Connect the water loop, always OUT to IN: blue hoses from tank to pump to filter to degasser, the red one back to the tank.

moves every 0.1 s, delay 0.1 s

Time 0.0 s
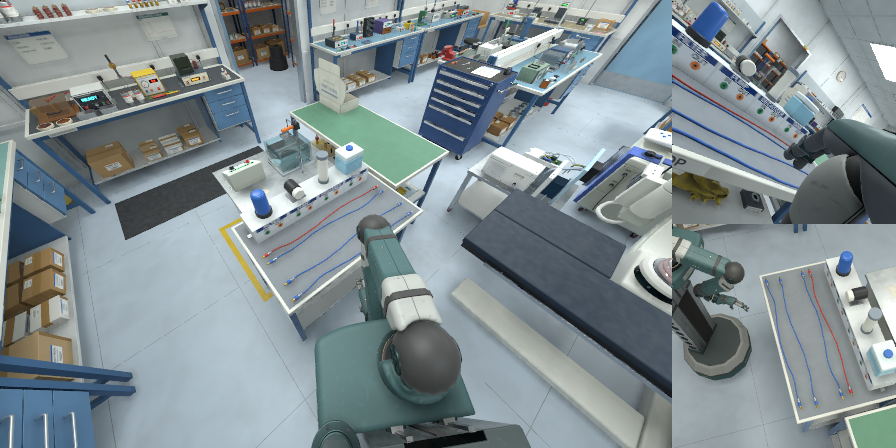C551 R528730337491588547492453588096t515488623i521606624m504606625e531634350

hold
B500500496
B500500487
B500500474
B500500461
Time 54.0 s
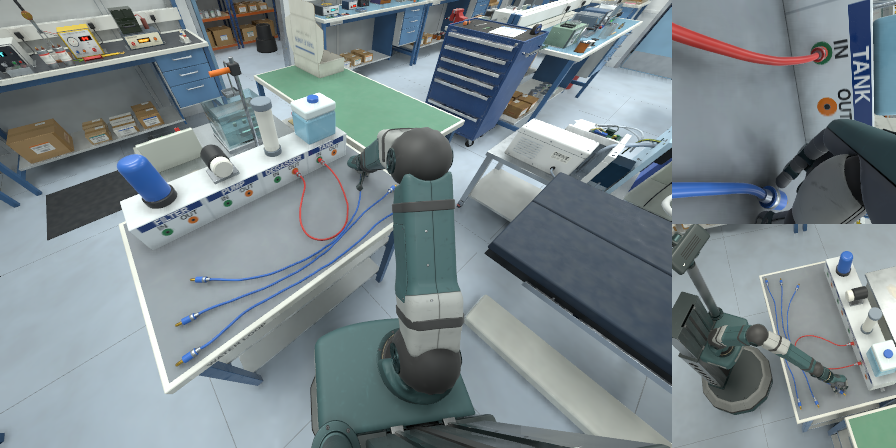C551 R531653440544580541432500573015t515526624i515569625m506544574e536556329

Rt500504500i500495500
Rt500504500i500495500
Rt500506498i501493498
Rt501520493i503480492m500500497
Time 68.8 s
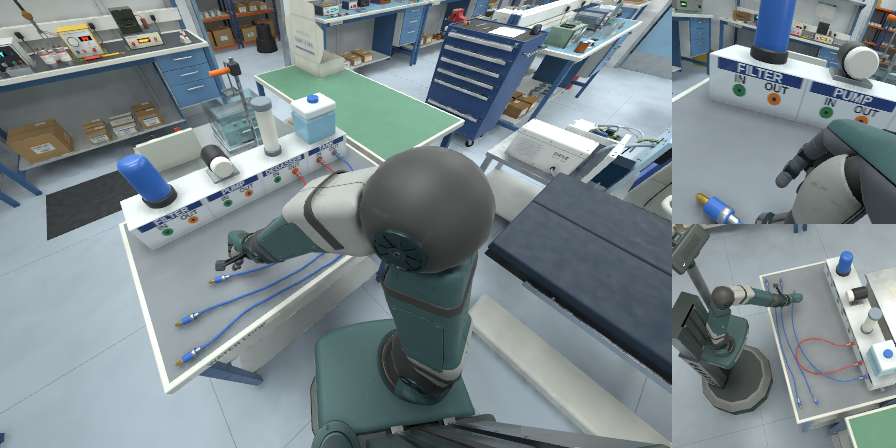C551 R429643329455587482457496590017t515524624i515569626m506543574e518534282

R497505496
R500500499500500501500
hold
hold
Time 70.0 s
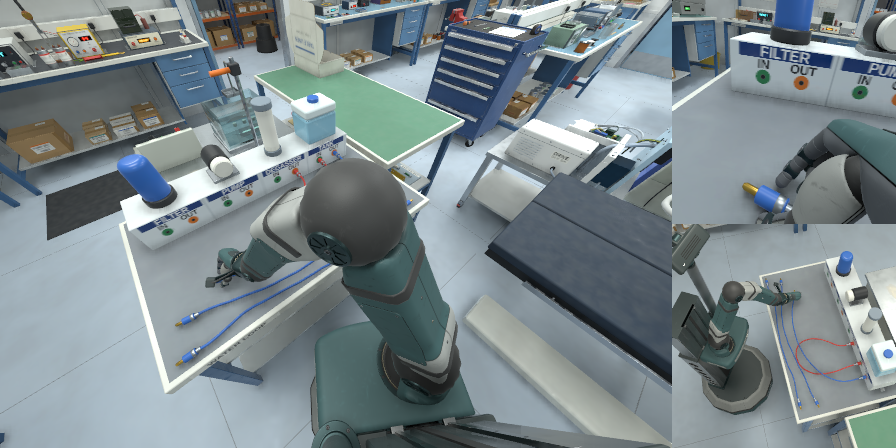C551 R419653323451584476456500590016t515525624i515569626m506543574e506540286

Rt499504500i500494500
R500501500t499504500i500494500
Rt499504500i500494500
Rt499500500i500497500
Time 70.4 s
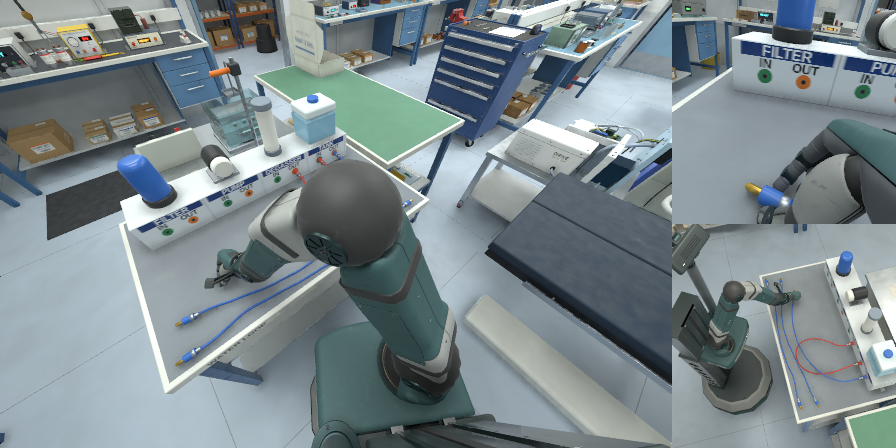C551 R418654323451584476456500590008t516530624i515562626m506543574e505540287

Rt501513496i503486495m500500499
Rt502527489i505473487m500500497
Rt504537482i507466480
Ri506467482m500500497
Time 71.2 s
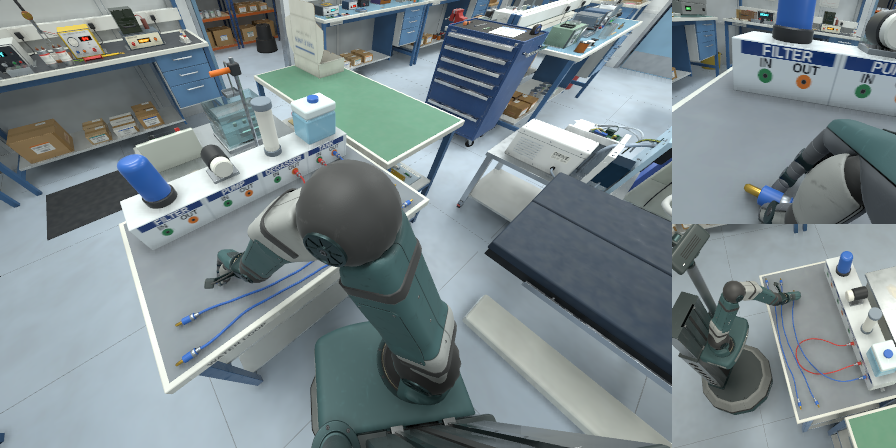C551 R418654322451584476456500590003t516533624i516558625m506543570e505540287

Rm500500497
R500502500
hold
Rm500500497
R500499501499501500500
R500489505495505500500
R499477511491510501500t503532485i506468483m500501499
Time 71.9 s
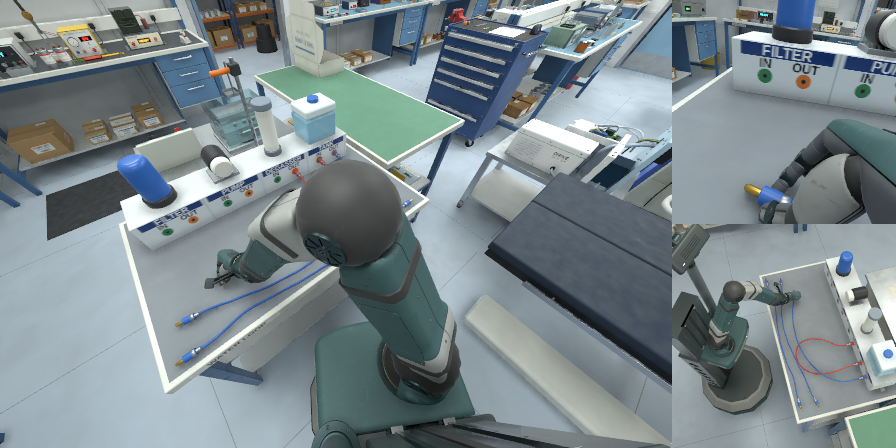C551 R418654323451584476456500590003t516533624i516558625m507544564e505540287

R499476516487515502500t503525490i505475488m500501499
R499483520484519502500t502518494i503482493m500501498
R499489522482521503500t502520493i503480492m500501499
R500492522482522503500t502518494i503482493
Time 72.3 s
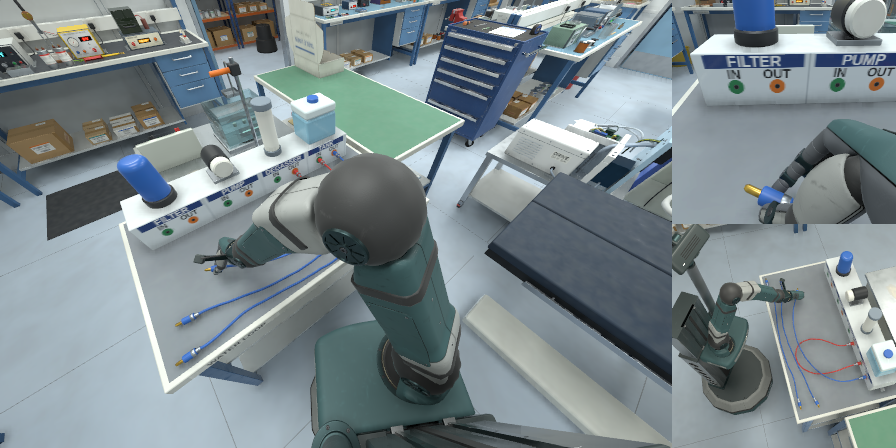C551 R418645329443577472476517595004t515532624i516559625m507545562e510538286

R501494524483522502500t503522492i504478491
R501495526484522502500t504526490i505475489m500500501
R502497528484523502500t504529488i506472486
R503498531485524502500t505532485i506468483
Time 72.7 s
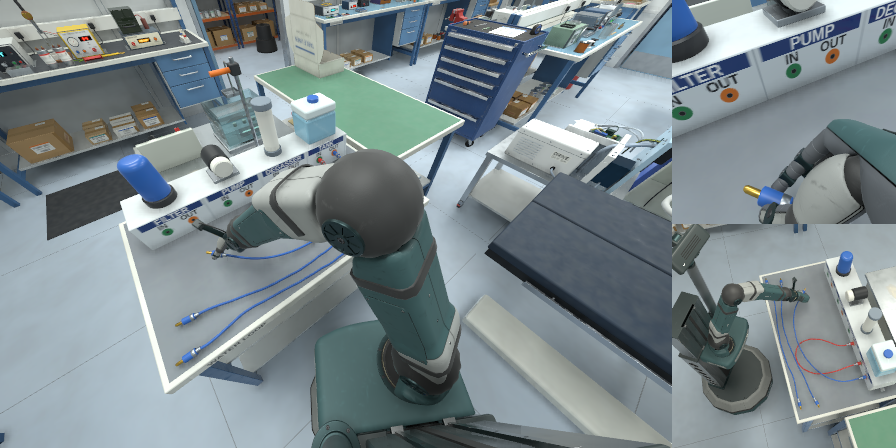C551 R417642338431568474506541591005t515532624i516559626m507545562e510539288

R504500535486524502500t505535483i507466481
R505501538486525502500
R506503543487525502500
R506505546488524502500
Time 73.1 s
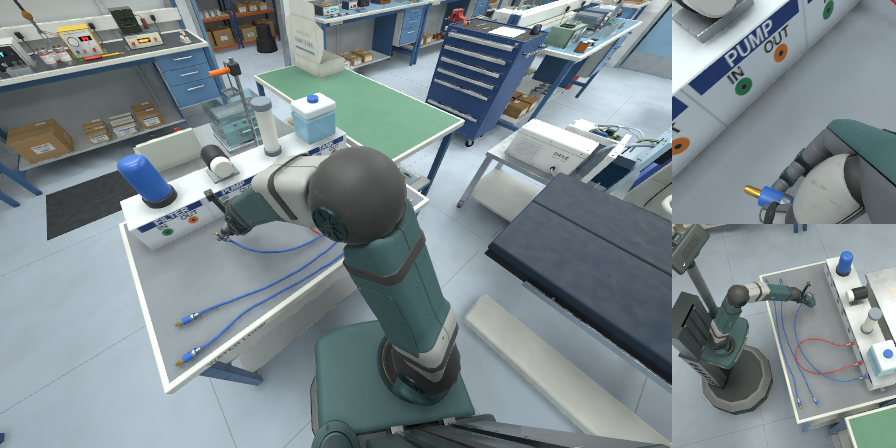C551 R418641353422560487535561571004t515533624i516559625m507545563e507541294

R505507547490521501500
R501508545493516500500
R495507538497509500500
R490505528
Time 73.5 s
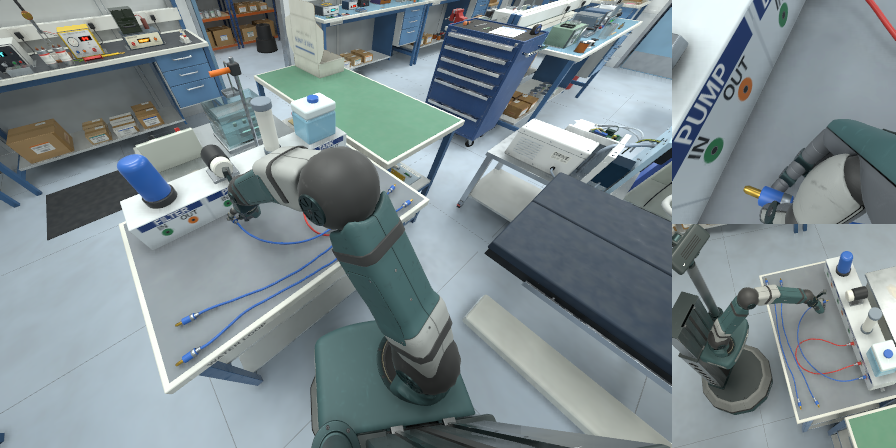C551 R419644373419558502552570548004t515533624i516559625m507545563e503548303

R493502516t505532485i506468483
Rt505525490i505474488m500500499
Rt504518494i503481493
Rt504516495i503483494
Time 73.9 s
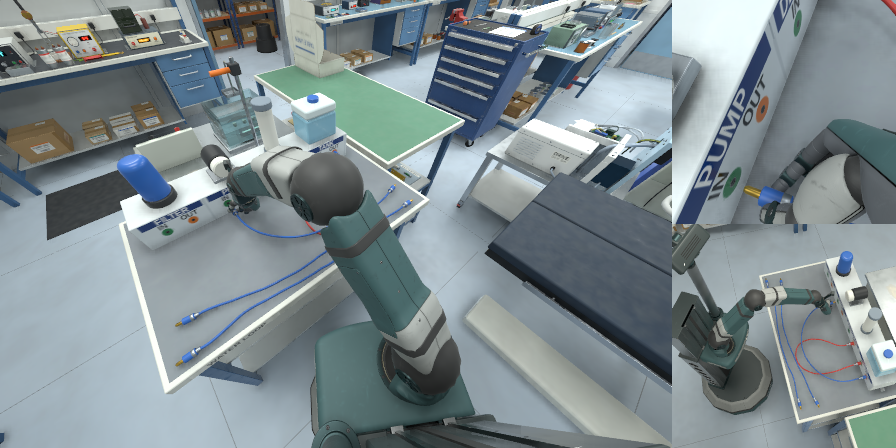C551 R416645381419559504554571546004t515533624i516559625m507545562e500553308

Rt503516495
hold
R500499500500501500500
R497499503500502501500
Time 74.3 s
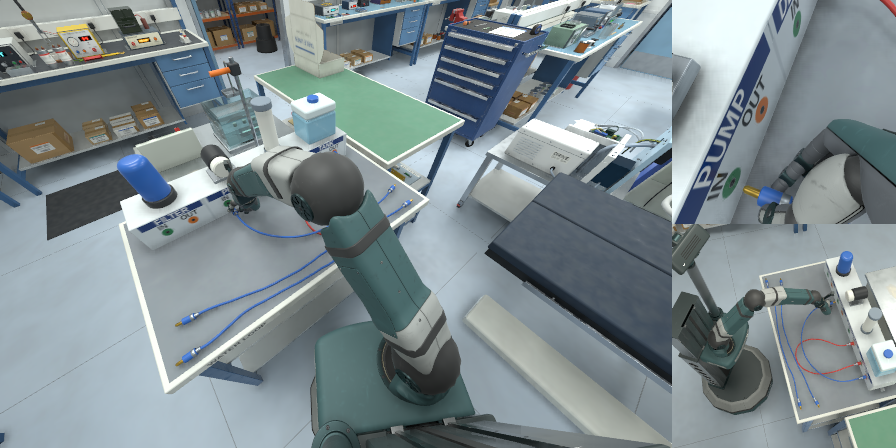C551 R416645381419558504553571547005t516532624i516559626m507545562e500553308

R494499507500503502500
R494500507
R496499506
R497499505
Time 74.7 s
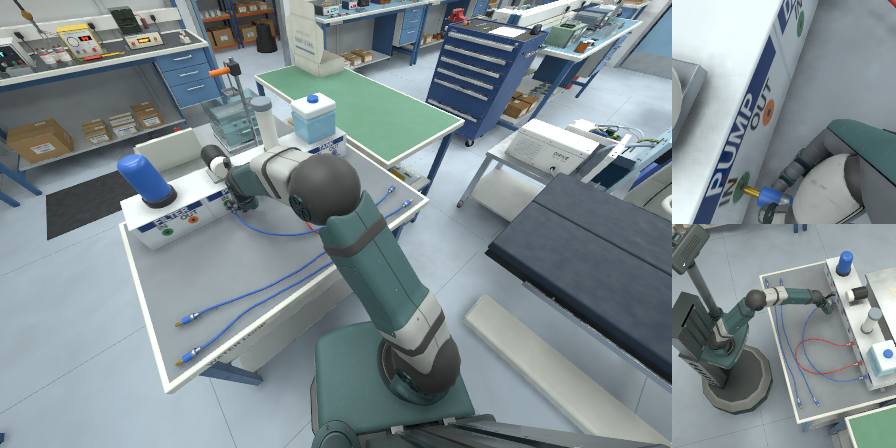C551 R414645383418557507553572545005t516532624i516559626m507545562e499554309

R496500505
hold
Rt504519494i502481493m500500501
Rt505522492i503478490
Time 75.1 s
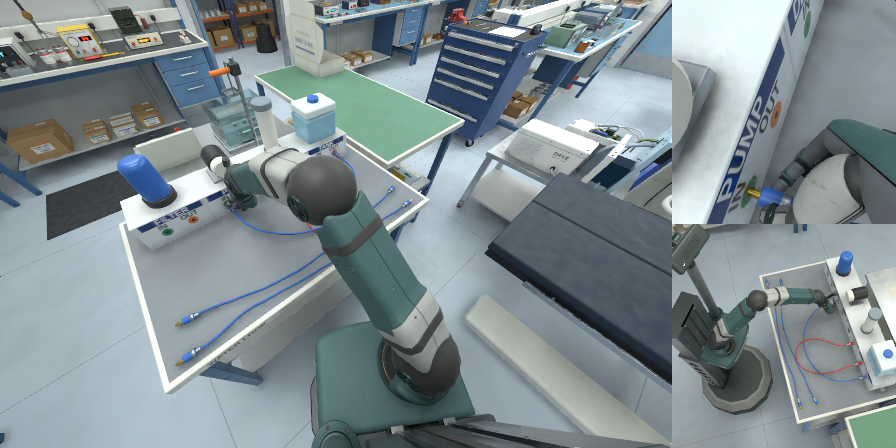C551 R413645385418557507554572545005t515532624i516559626m507545562e498556310

Rt506526490i505475488
R499499501t506530487i505469484
R496497503499501500500t506532484i501465480
R496497504497502498500t507534483
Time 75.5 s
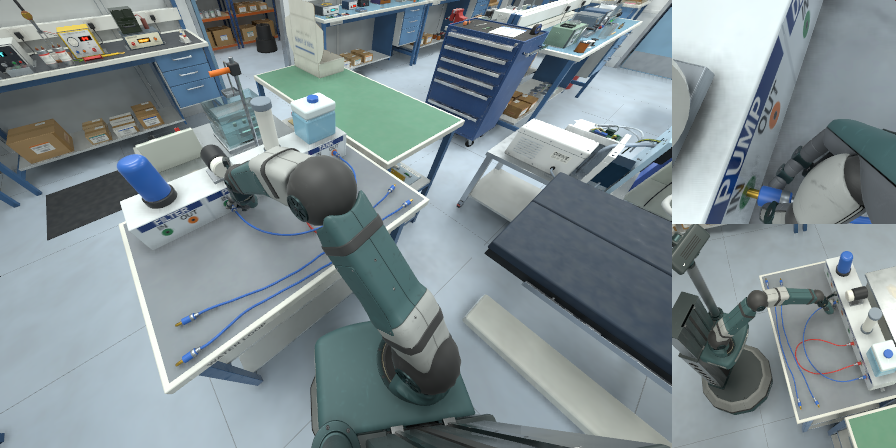C551 R413645385418557507554572545004t515533624i518559626m507545563e498556310

R495498506t508534483
R493499507499501500500
R494499505
R497499503
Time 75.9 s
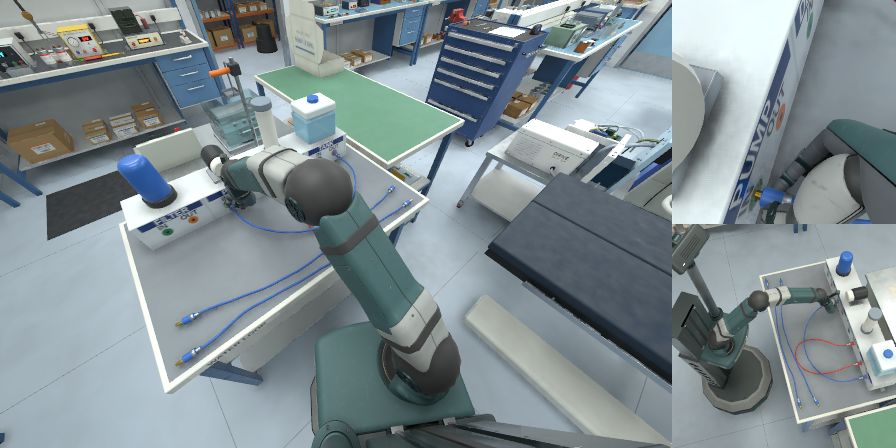C551 R412645386420559506556572541003t514534624i516559625m507545563e496558312

hold
hold
R498500502t506520493i504479492
R499500501t500502500i500498500
Rt500498500i499502500
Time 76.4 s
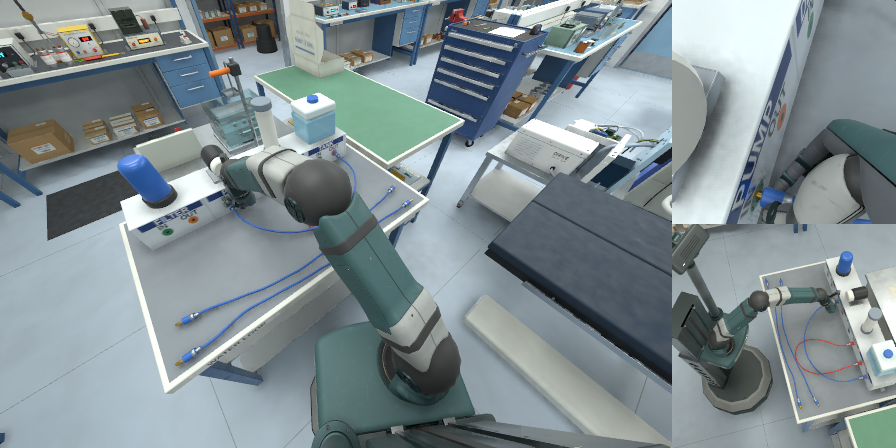C551 R412645387420559507556572541004t514534624i516560626m507545563e496558312

R500500501t500496500i499503500
R502501497500502501500t501493500i499506499m500500502
R505501493500504503500t502493500i500507499m500499505
R508501489500507505500t501496500i499504499m500497506
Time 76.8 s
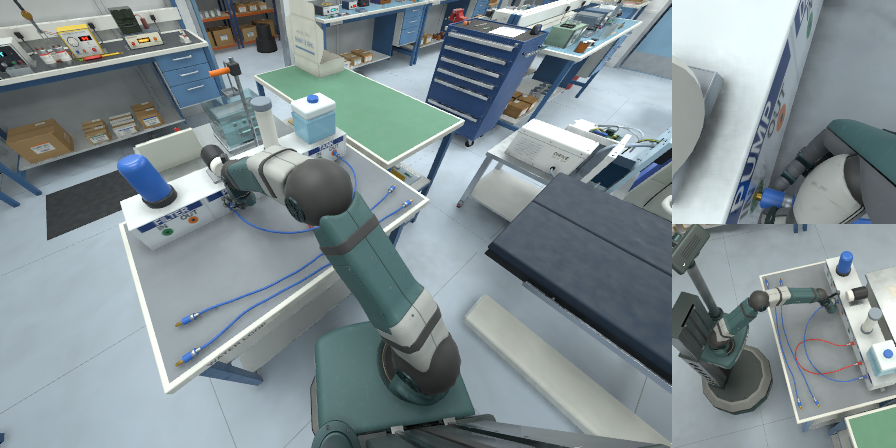C551 R412645386419558507556572540010t514530624i516563626m507545563e497557311

R510502487499508506500t501501500i500499500m500500505
R508501489499509506500m499501504
R505501493499508506500t500505500i500496500m499501506
R502501497499505504500i500495500
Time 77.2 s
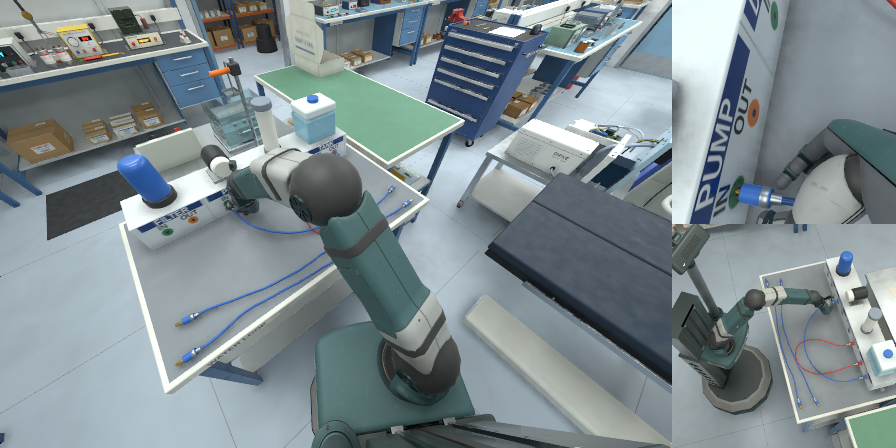C551 R415645382416551517554577533013t515527624i515566625m507544569e499553308

R501501499499503502500t500504500i500495500
Ri500495500m500500501
R500500500500500500500t500503500i500495500
Rt500503500i500495500
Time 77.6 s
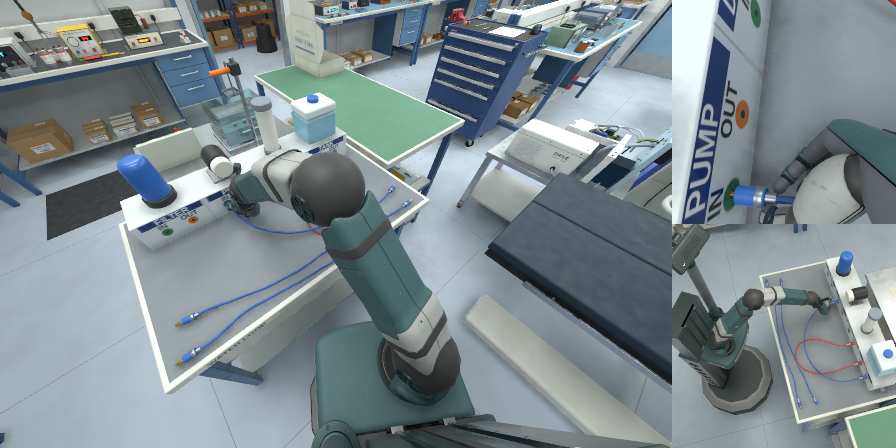C551 R416646381415548521552580530006t515531624i515561625m506544574e500552307

Rt500503500i501495500
Rt500503500
Rt500503500i500500499
R500499500t501508498i502489496m500500499
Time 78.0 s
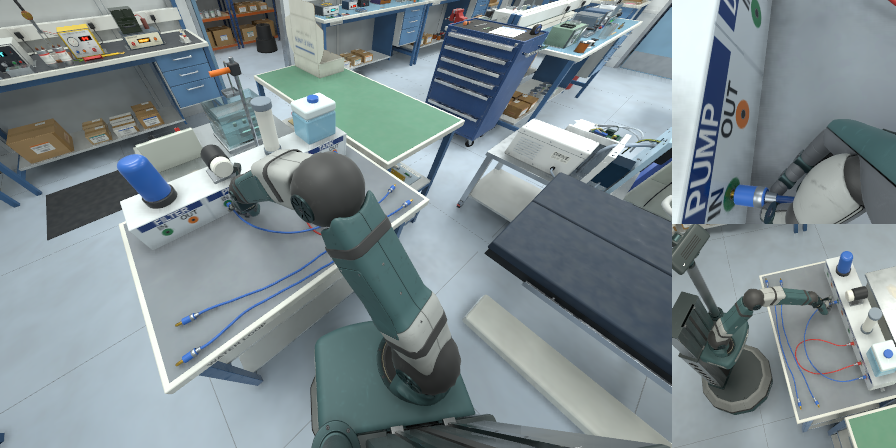C551 R416646381415548521552580530001t515534624i516557626m506544574e500552307

Rt502518493i504479491m500500497
Rt503525488i505471486
Rt503526488m500500497
Rm500500497
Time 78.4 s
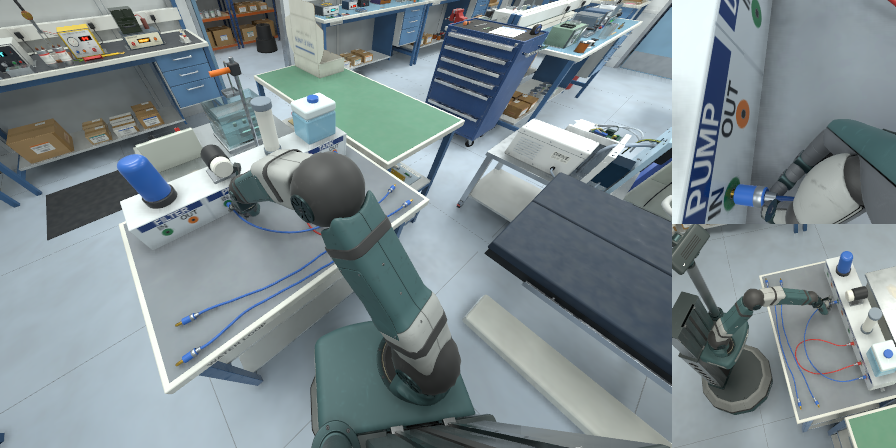C551 R416646381415548521552580530000t515536624i516554625m506544572e500552307

R500499501t502519493i504480491m500500497
R498499502t501511496i502486495m500500497
R496499503t501512496m500500497
R494498506t502515495i503482493m500500497
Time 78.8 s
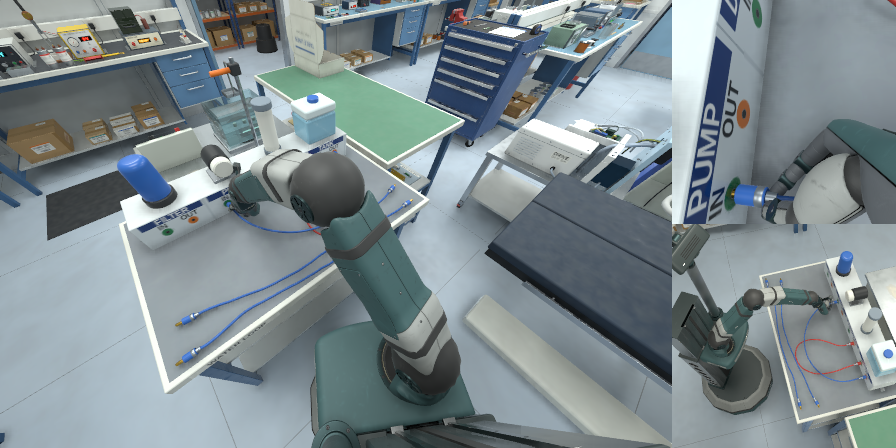C551 R415646381415548521552580530000t515536623i516555625m506544568e499552307

R492497508t503518494i504479491m500500497
R490497509t504520492i505476489m500500497
R489497510t505522491i506473487m500500497
R488497511t505524489i506470485m500501498
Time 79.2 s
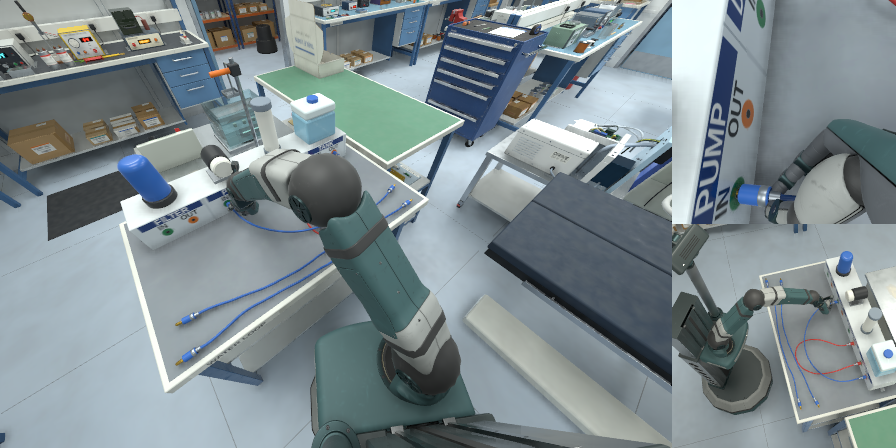C551 R414645383415549520553580529000t513538623i516557626m506544565e498553308

R489496511t506523490
hold
Rt506523490
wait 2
R495498505t505521491i505473487
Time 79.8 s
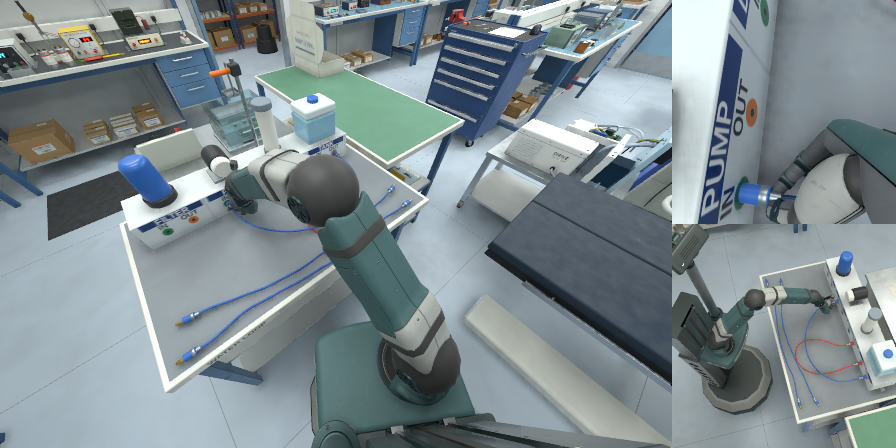C551 R413645383416550520554579529000t512539623i516557626m506545563e498554309

R499499501t505510497i503485494m500500502
R500499500t503494501i500504499m500499506
R501499500t502493501i499506499m500499506
R502498500t502486501i499513499
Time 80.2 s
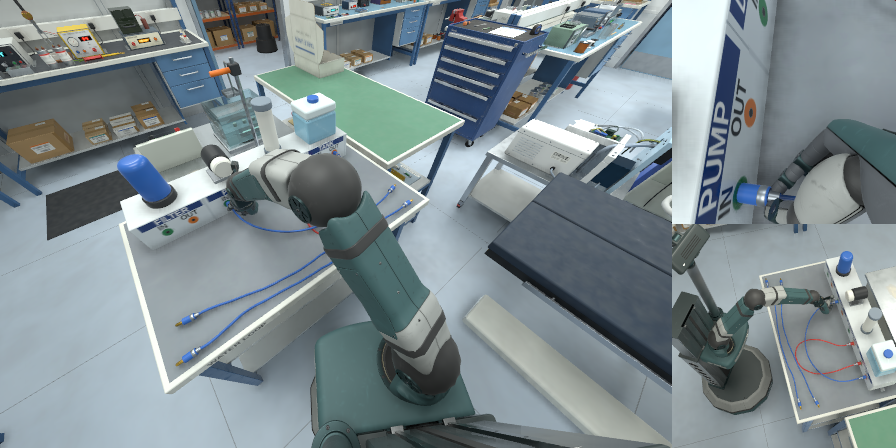C551 R414645382415549520553580529000t513537623i516558626m506545565e499553308

R505496499t502486501i499513500m500500502
R514486494502498499500t500492501i499507501m500500502
R522474487504494498500t500498500m500500502
R519471470507487497500i500498500m500500502
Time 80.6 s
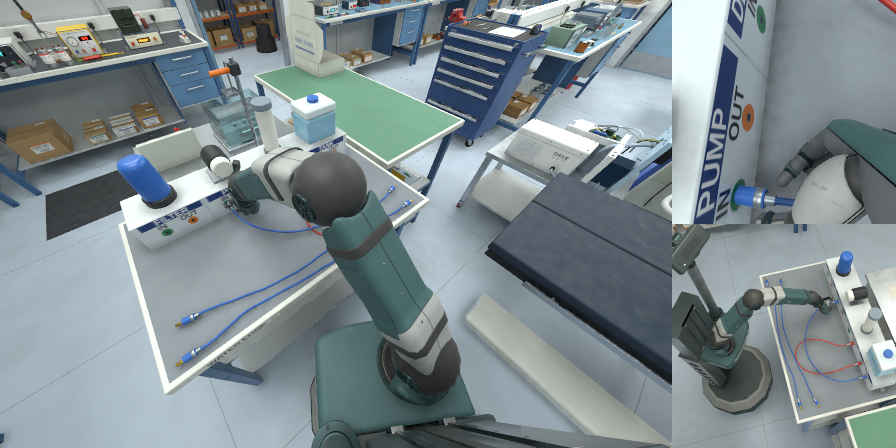C551 R417642381415548520552579531020t516523624i515571625m506544570e502550305

R509475455510480496500t500502500m500500502
R501483450512475495500m500500502
R497490452513473494500m500500502
R495496455514473494500
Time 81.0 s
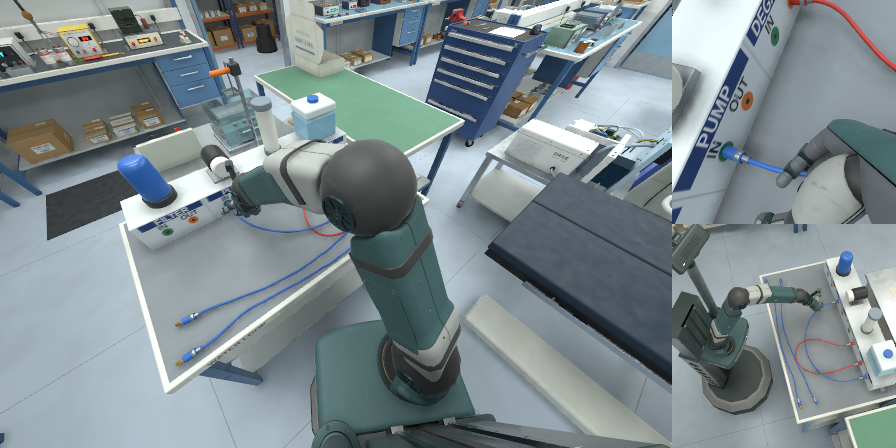C551 R422632364414551504545570555017t515524624i515569625m506544572e511540294

R494498456515473495500m500500502
R494498457515473495500
R494499459515473495500
R494500460516473495500
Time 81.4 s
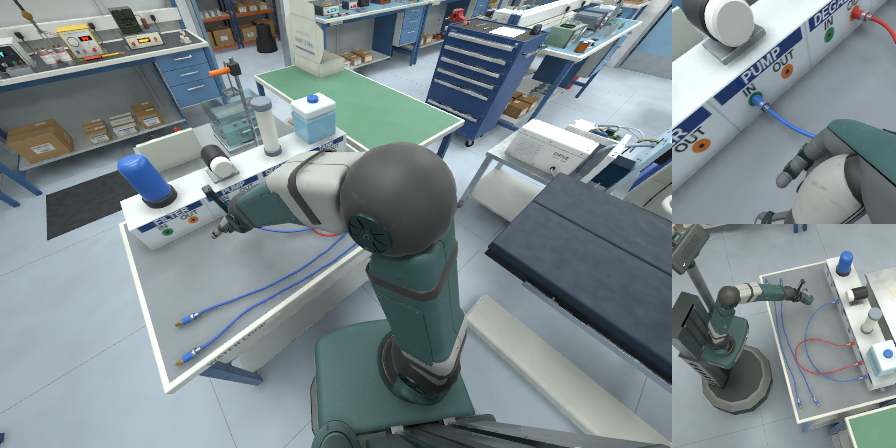C551 R420631345422560483521552583017t515525624i515569625m506544574e516536286

R494501459516473495500
R494502458517473496500
R493503458517474497500
R492506458517474497500
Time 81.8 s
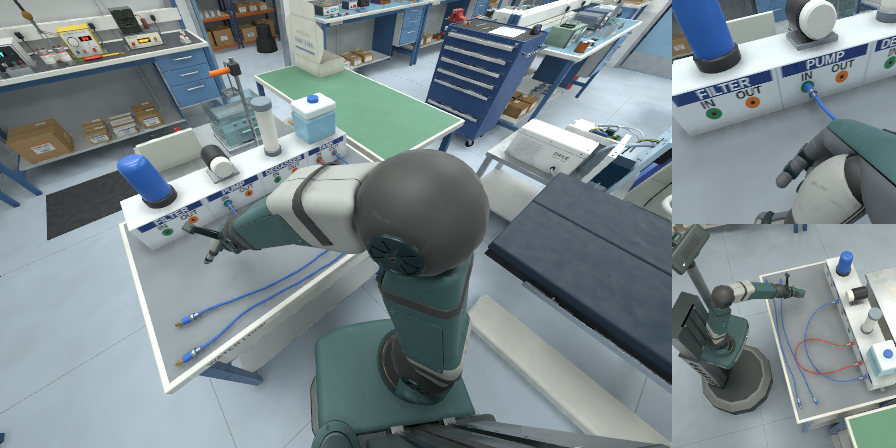C551 R419632327437572470488529595017t515525625i515569625m506544575e519534281

R492510457517474497500
R491516457516476498500
R490522460513479499500
R490526469509485500500
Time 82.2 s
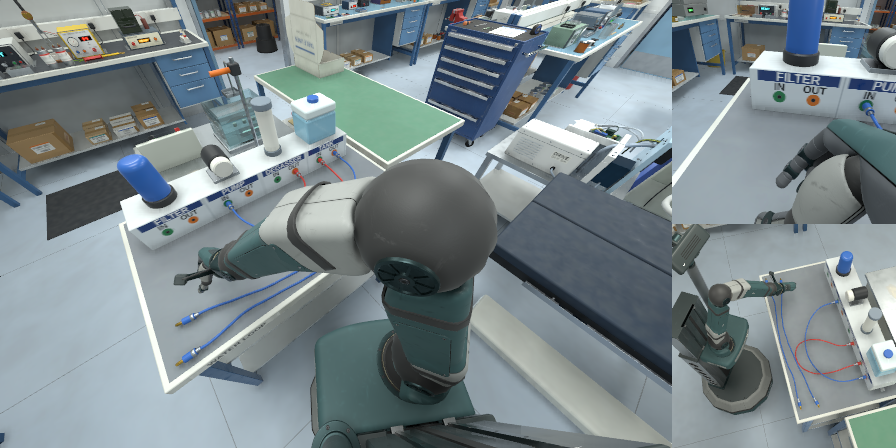C551 R416637310452582469453506588017t515525625i515569625m506544575e517534277

R491526480504491500500
R495516489
R498505496500499500500
R500500499
